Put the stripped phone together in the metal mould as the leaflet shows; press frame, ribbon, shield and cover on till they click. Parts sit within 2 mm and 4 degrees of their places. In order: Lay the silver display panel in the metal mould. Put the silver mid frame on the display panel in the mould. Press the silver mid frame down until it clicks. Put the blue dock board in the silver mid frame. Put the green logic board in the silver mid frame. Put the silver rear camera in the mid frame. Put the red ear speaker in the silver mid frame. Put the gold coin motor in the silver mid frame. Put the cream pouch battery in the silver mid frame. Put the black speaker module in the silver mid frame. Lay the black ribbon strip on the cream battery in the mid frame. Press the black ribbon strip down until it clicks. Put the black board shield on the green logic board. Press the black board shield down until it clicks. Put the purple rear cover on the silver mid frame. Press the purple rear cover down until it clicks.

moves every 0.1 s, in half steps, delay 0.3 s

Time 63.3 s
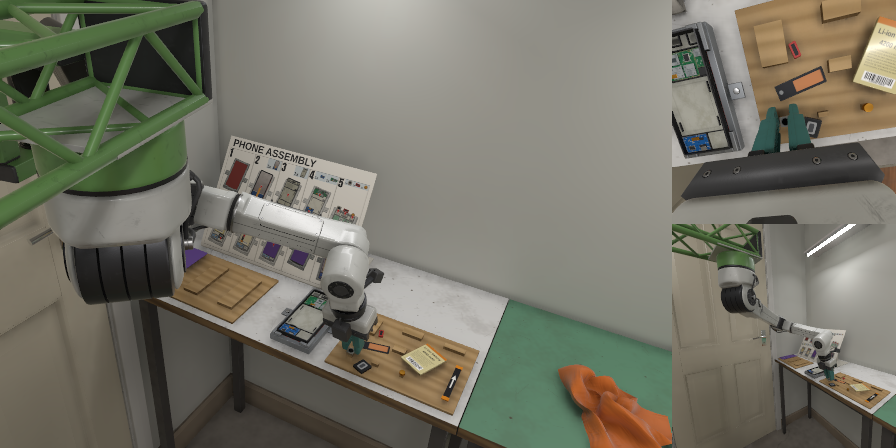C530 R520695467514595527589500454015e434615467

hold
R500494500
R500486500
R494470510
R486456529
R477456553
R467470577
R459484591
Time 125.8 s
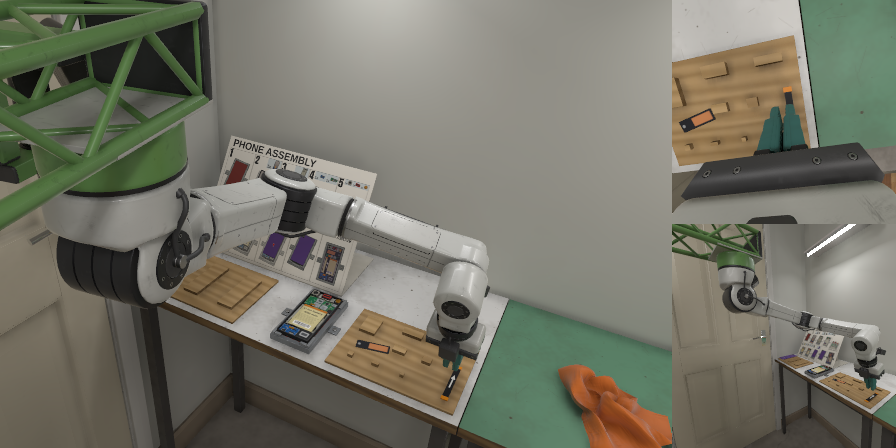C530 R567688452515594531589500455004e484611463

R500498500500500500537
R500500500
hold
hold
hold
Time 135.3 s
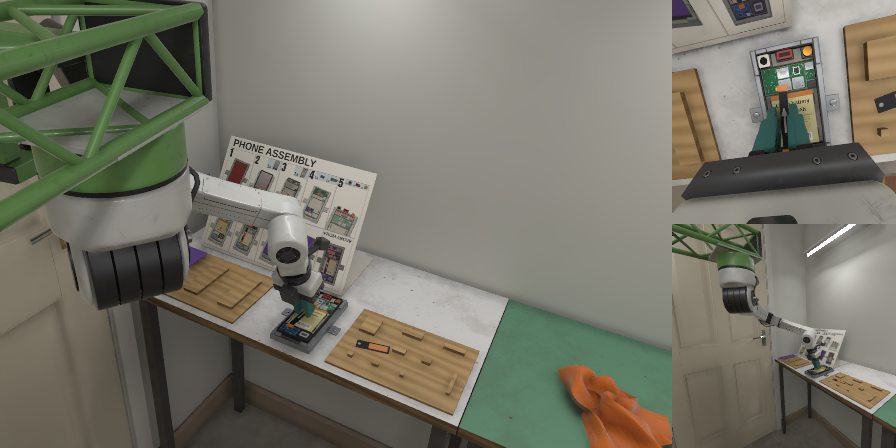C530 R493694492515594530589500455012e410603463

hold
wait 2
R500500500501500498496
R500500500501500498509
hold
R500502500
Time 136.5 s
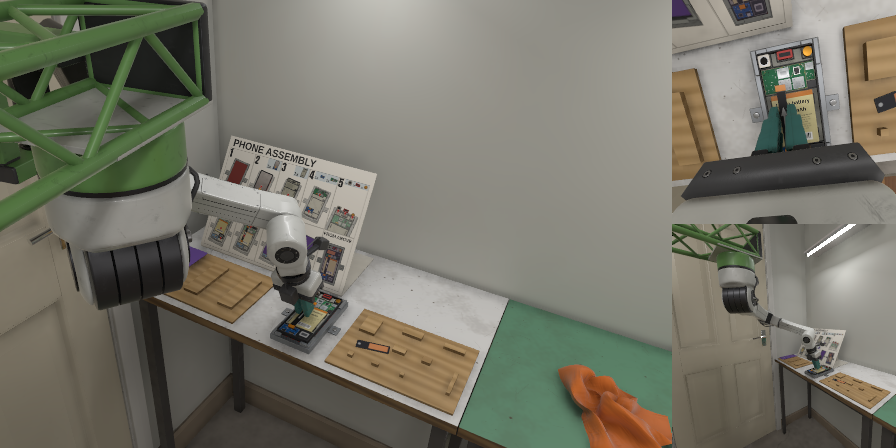C530 R493693492516594530589499455011e410603463

hold
R500502500500500500510
R500502500499500502507
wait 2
R497496501
R500490500
R500488500
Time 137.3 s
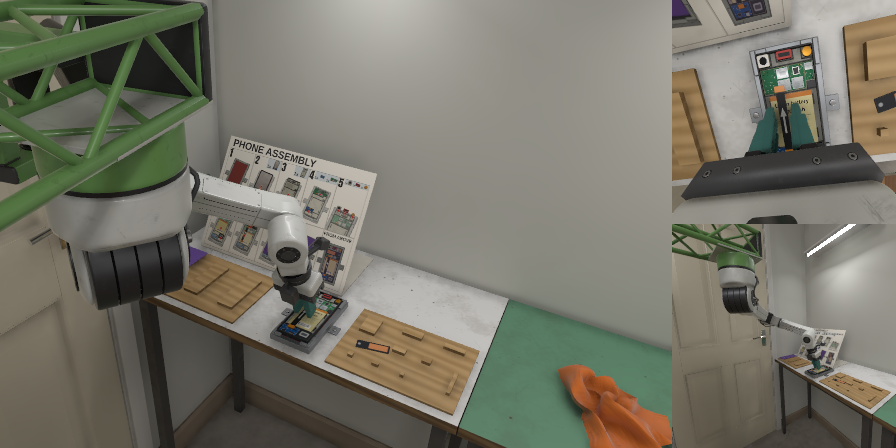C530 R493694492515594530589500455018e410603463

hold
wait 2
R501498498500500500481
hold
hold
R500500500
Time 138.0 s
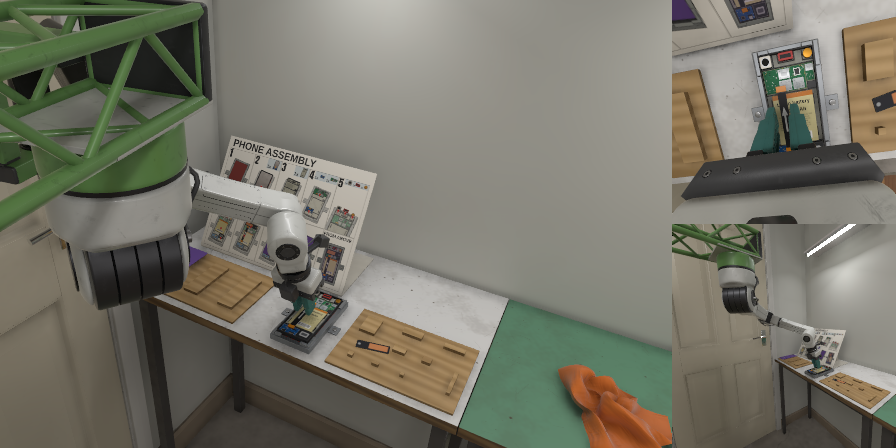C530 R493692492515594530589500455018e410602463

hold
hold
R500504500
R501510503
R501514503
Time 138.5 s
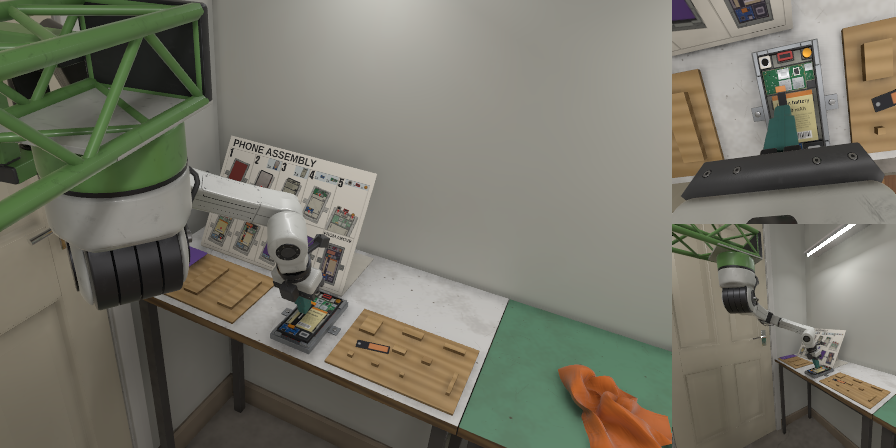C530 R493692492515594530589500455000e410602463

R502514501503500499500
R502514501
hold
R500512500
R500508500
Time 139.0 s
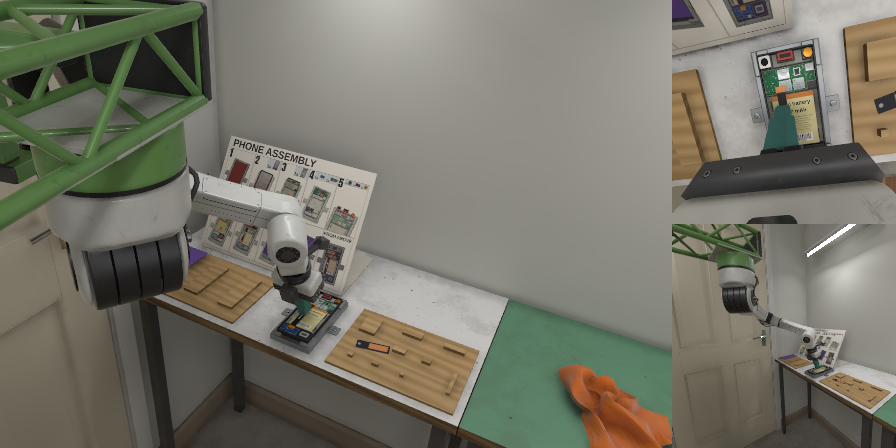C530 R493693492516594531589500455000e410603463

R500506500
hold
R502506501
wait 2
R502498501500500500531
R503488499498496499500
R516474493494480498500
R528464485490460498500
R541470478487444499500
R547482474485434500500
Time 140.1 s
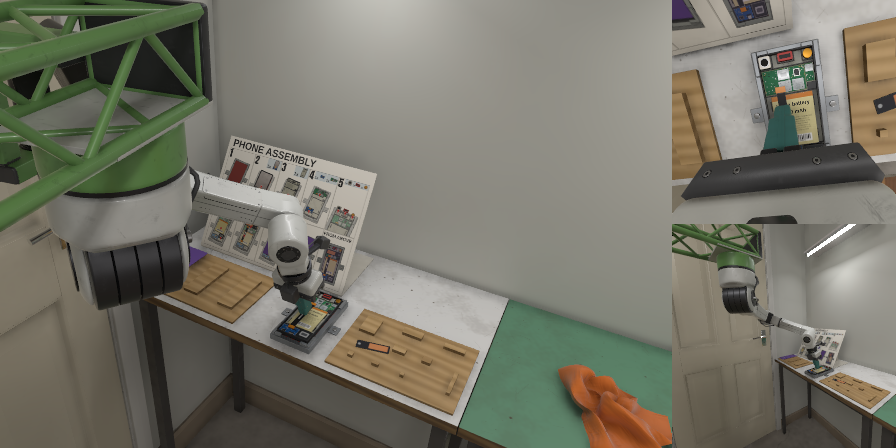C530 R494692492515594530590499457005e411603464

R550492473487428501500
R550496473490428503500e579522517
R550498473492428503500e581520513
R550500473494428504500
R550500473498428506500
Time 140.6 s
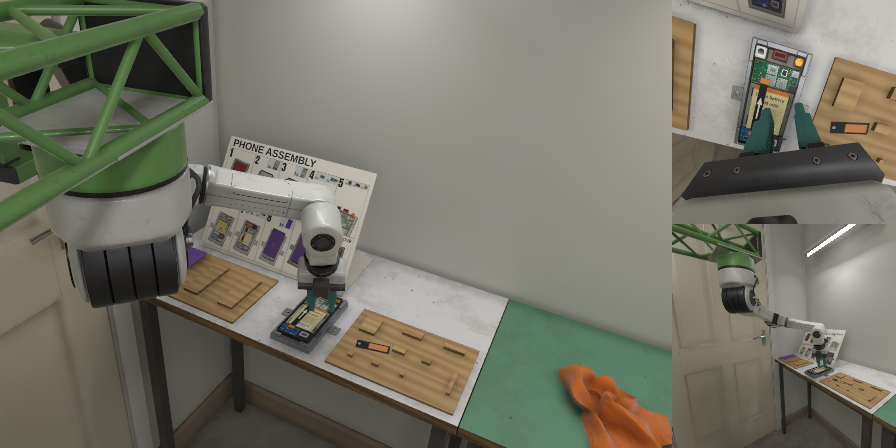C530 R505686486500597524599497511031e427608468

R550500473501428507500
R549500474503428508500
R547502474505430509500
R545506473507432509500e582514490
R544508477509438510500
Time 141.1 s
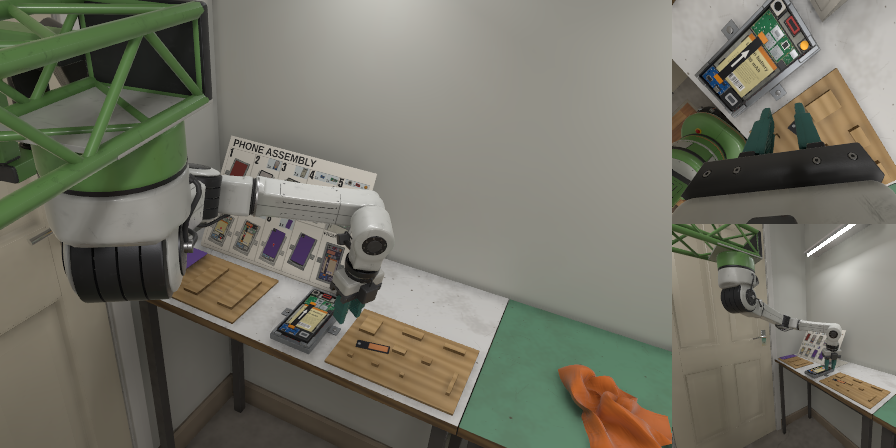C530 R518686479483597515572502569031e449615469

R533510481508452507500
R522512487505470504500
R509508495503486503500
R503504499502496501500
R500500500
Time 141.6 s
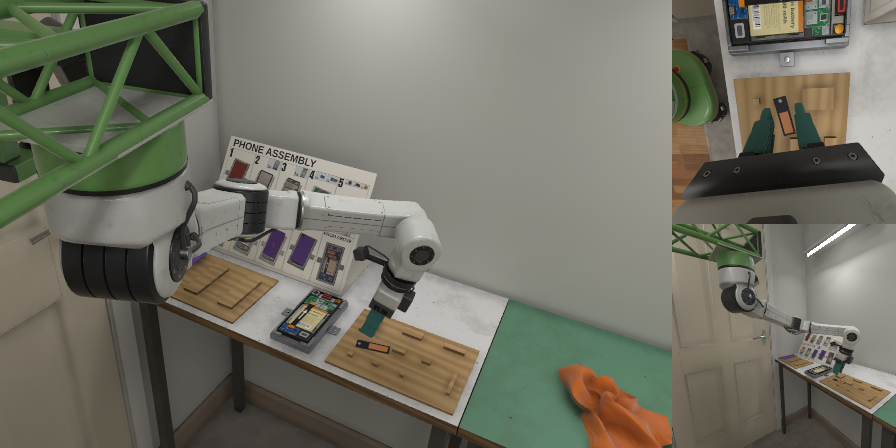C530 R528688473469595508528501596031e466618465

hold
hold
hold
hold
hold
hold
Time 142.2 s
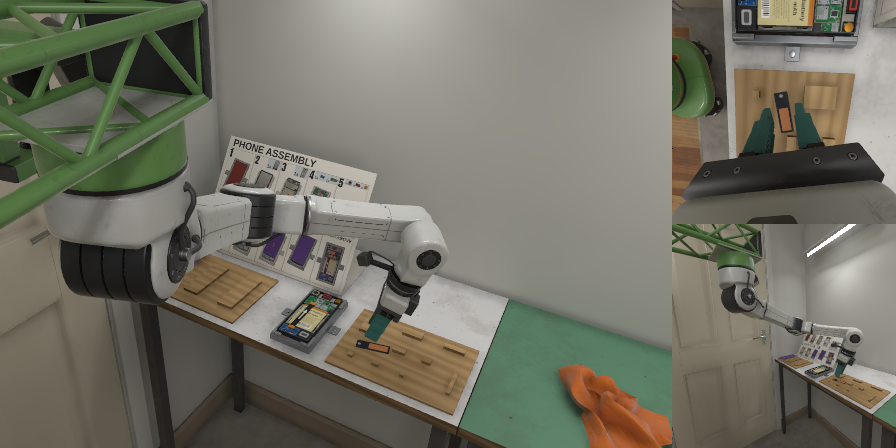C530 R529689473468594508524500597031e467619465

hold
R496514499
R492528499
R490536498
R493532497
R496526499
R498518499
hold
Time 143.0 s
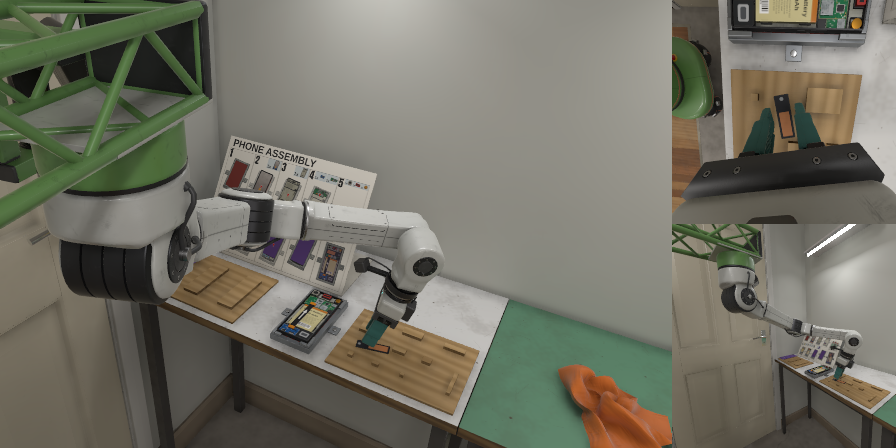C530 R528695473468594508524500597031e466622464

hold
hold
R500502500
hold
hold
R500502500498500499497
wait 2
R501502498500500500496
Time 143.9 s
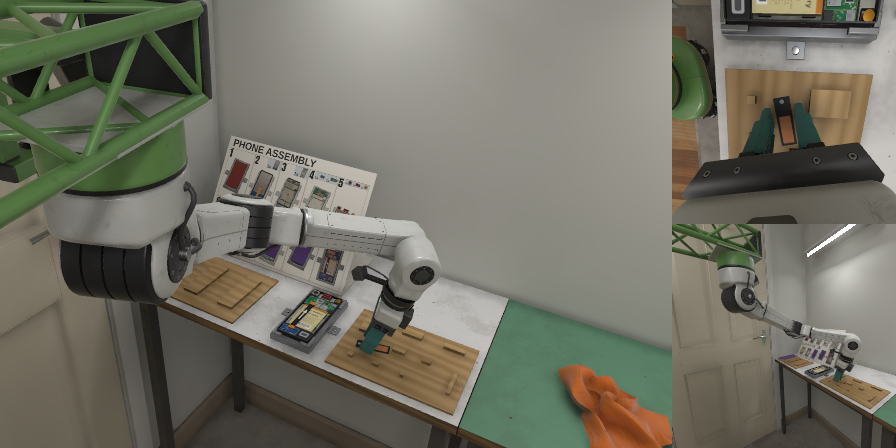C530 R527698473468595508524500597031e466623463

hold
R501502498500500500497
hold
R499502497500500500497
hold
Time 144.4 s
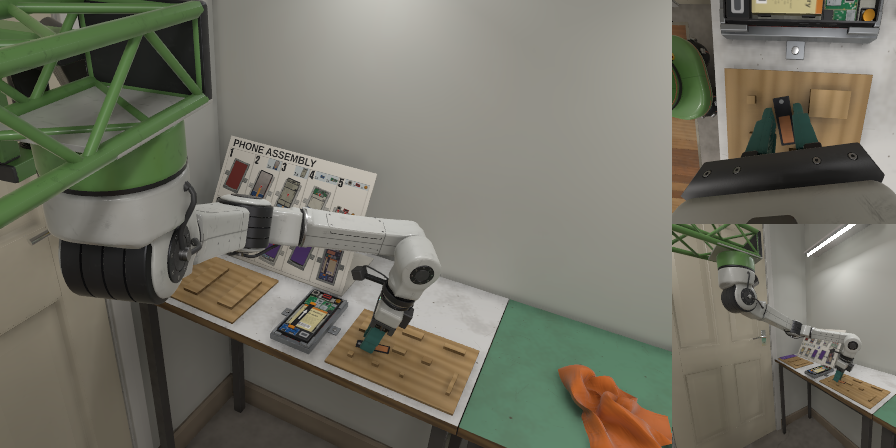C530 R528698473469595508524500597024e466623463

hold
R500502500
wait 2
R500492500
R499480502500496500500
R495462507500480500500
R488454513499460502500e492482510
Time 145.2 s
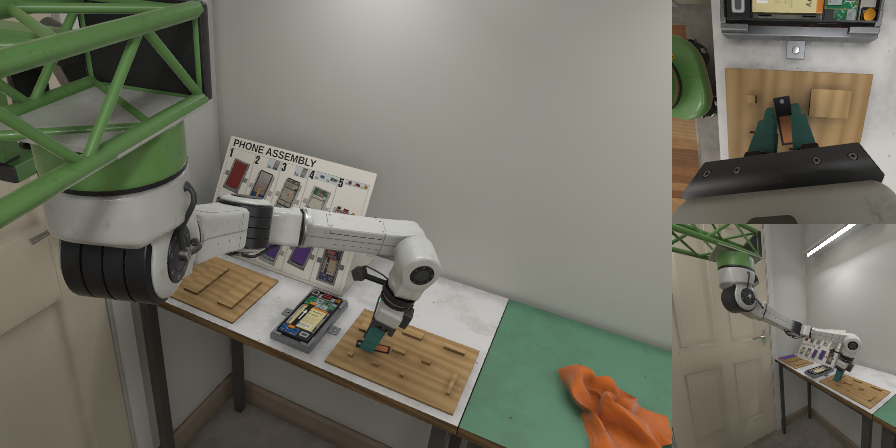C530 R527697473469595508524500597022e465623463

R484460519499442502500e488488508
R481472525500432500500e483498504
R480484524500426500500e483508500
R480490524500426500500e479510498
R480494524500426500500e477512497
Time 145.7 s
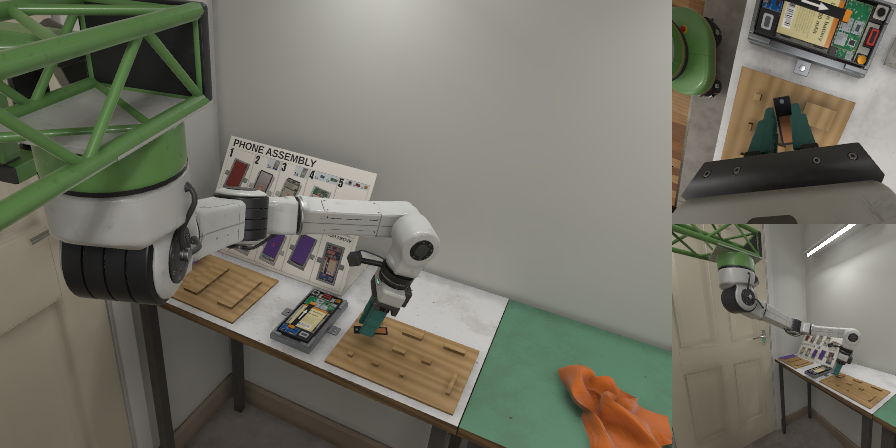C530 R525688477468595495485500599022e463621465

R479494526500426500500
R480496524500426500500
R480500524500428500500
R480500524500428500500
R480500524500426500500e463514496
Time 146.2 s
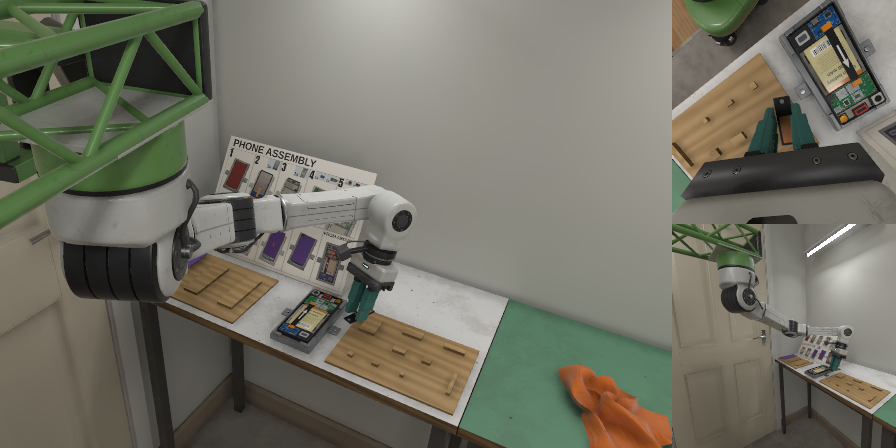C530 R519686483478595476427500568022e457624464

R480500524500426500500
R481498525500426500500
R481500525500426500500
R480500524500426500500
R480502524500426500500
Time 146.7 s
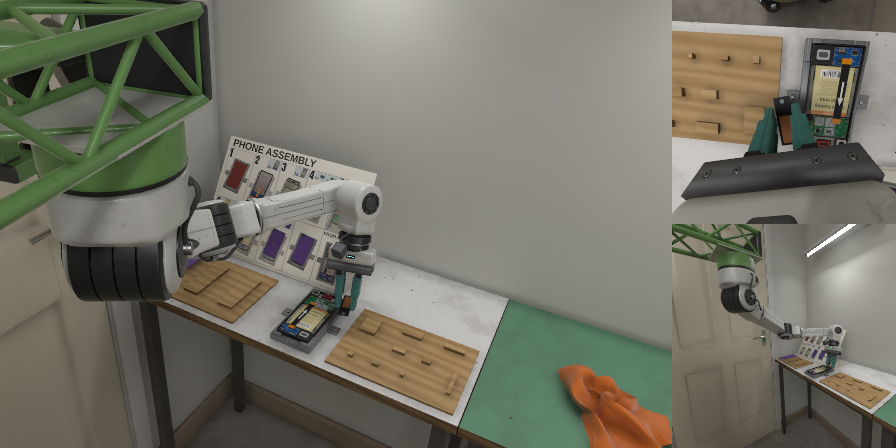C530 R514686490498595467400500508022e447629462

R481502525500426500500e457522483
R480506524500428500500
R480508524500428500500
R482510523500430500500
R483514521500436500500
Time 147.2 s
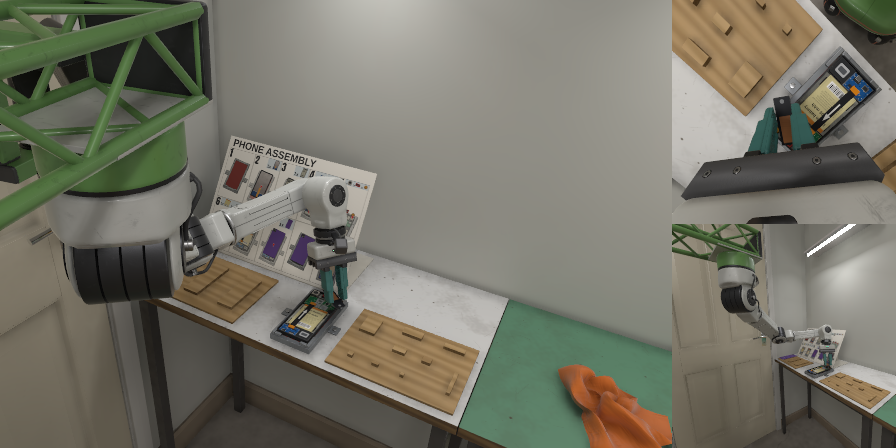C530 R509687496518595473417500444022e436635458

R487518516500452500500
R492520510500468500500
R496514505
R497506501500496500500
R500500500
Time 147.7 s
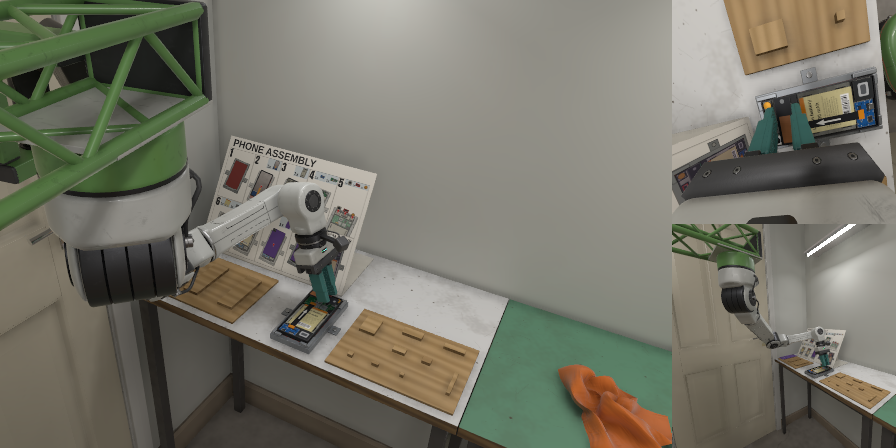C530 R505691501529594485453500412022e430643451

hold
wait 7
R500504500501500503496
R500506500501500503509e499494504
R500508500
R500506500
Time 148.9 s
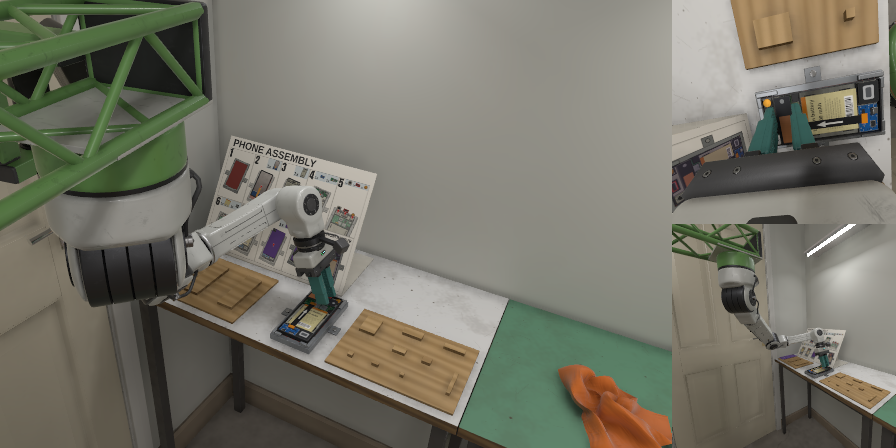C530 R505692501529594485455500411022e430643451

hold
hold
hold
hold
R500500500500500500510
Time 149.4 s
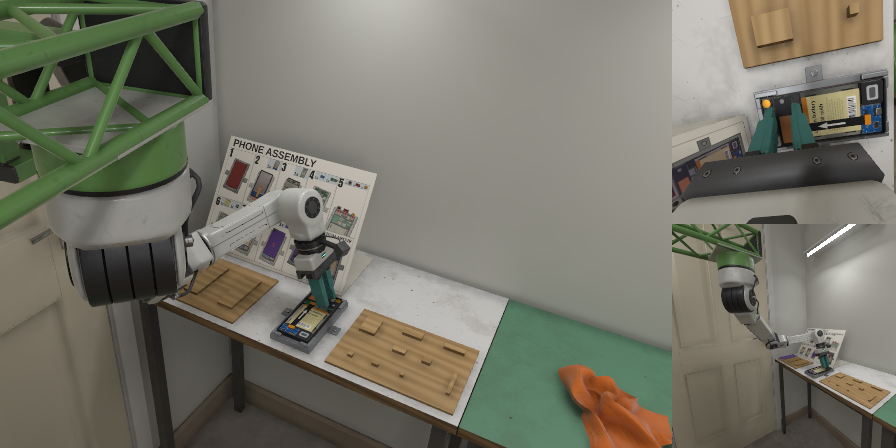C530 R505694501528595486455500411022e430642451

R500500500500500500507
hold
hold
R500496500
R500490500
R500486500
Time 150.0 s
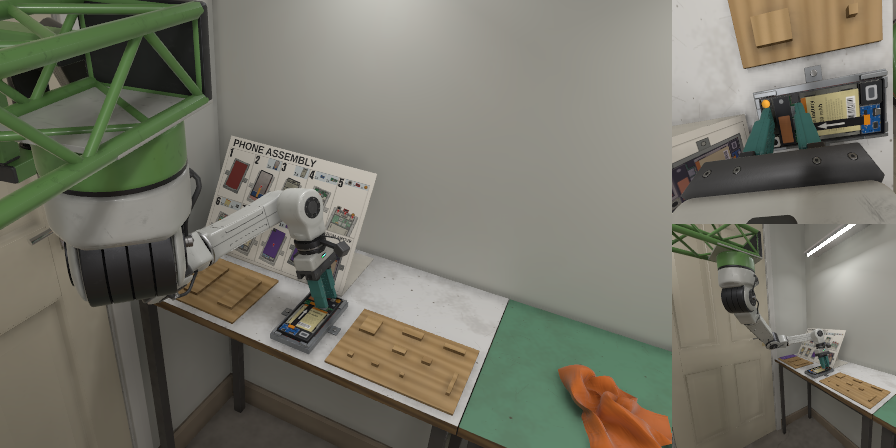C530 R505694501528595486455500411029e430642451

hold
hold
hold
R500500500500500500470
hold
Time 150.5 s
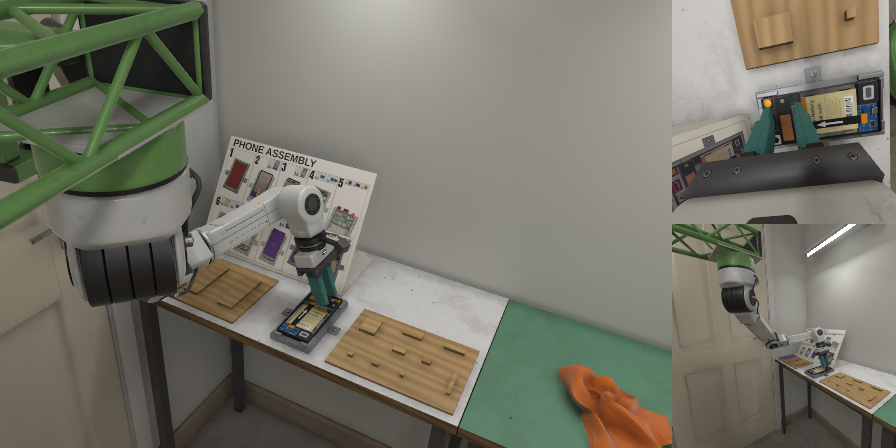C530 R505692501528595486455500411029e430642451

hold
hold
hold
hold
hold
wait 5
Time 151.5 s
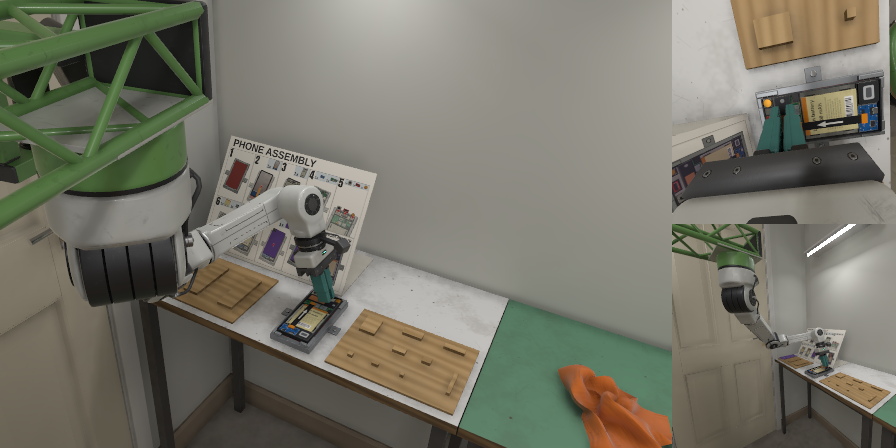C530 R505692501528595486455500411000e430642451

R500502500
R501510498
R501514498
R501514498
R501514498
R501520498
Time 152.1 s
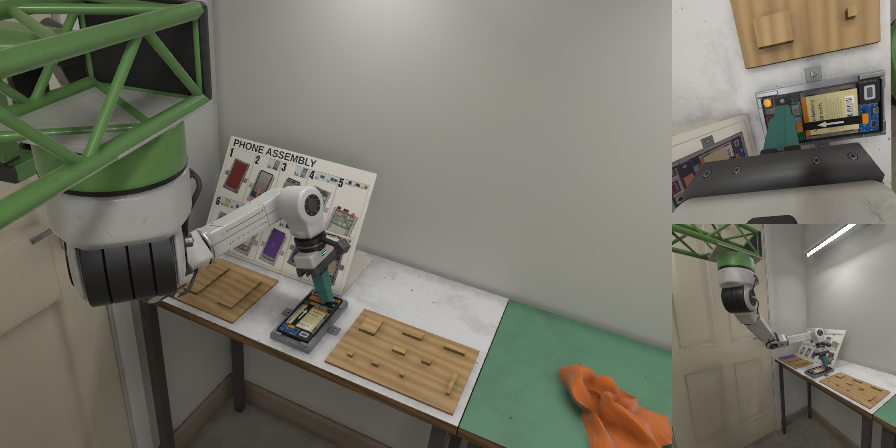C530 R505693501528595486455500411000e430643451

R501520498
R501520498
R501516498
R501508498
R501506498
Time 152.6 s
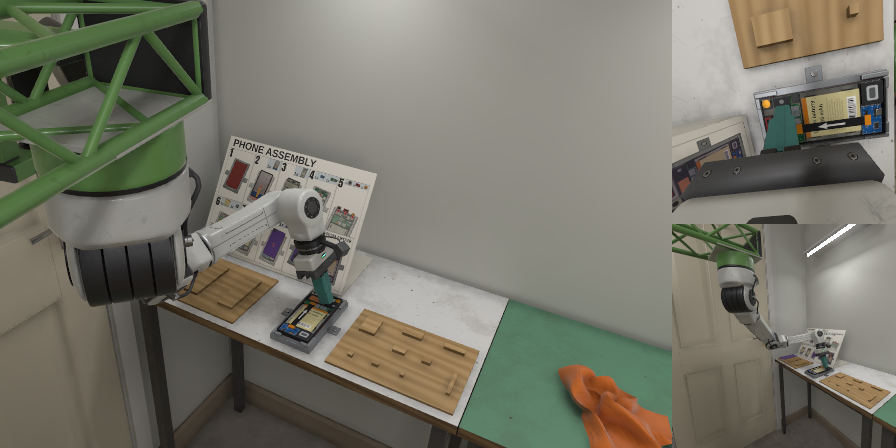C530 R505694501529595486455500411000e430643451

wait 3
R501496498498500499540
R498486499500500500540
R485462505504506500540
R468446511509514499540
R440452521516526498540e450478501
R418470527522536498540e437480492
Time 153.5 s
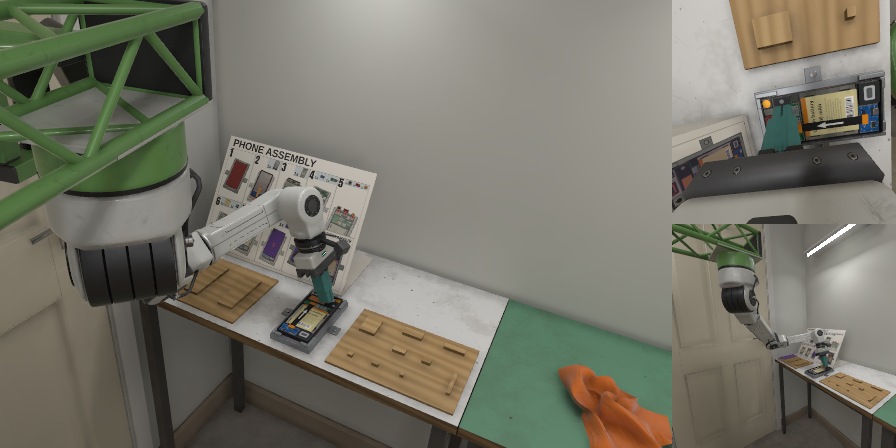C530 R504690501528595486454501411010e429642451

R406484531526540500540e433486484
R403494532525542502540e437490479
R399500533527544502538e439492475
R399500533526544504500e439488474
R401498531526544504500e443486475
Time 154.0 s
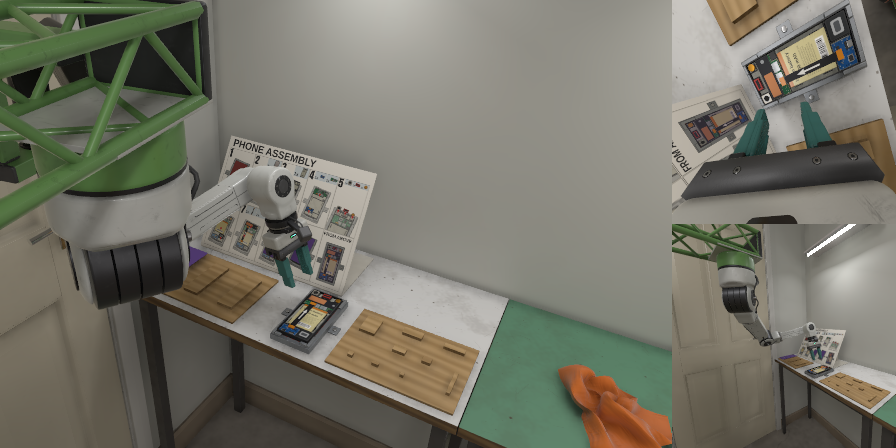C530 R484683508526596496429517431055e414638449

R400498533526544506500e446486474
R399500533527544509500e450486474
R399500533527544509500e452484474
R401500531524544510500
R400500533523544512500
